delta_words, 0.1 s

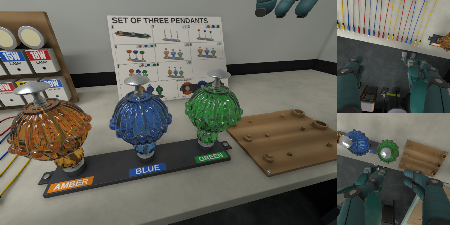R 126 -23 198, 0 100 0, 85 0 52, 43, tips 0 -30 146, 12 29 147, -12 30 147. L -424 -49 13, 0 100 0, 93 0 37, 126, tips 0 75 145, 12 -74 147, -12 -74 147. Base. Head -18 32. Camera 243, 0 53 85, 100 0 0

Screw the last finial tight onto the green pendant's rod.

R right 29 up 16 near 17 tipaway 0 close 1t500500500i500500500m500500500 L right 0 tipaway 0 B500500500
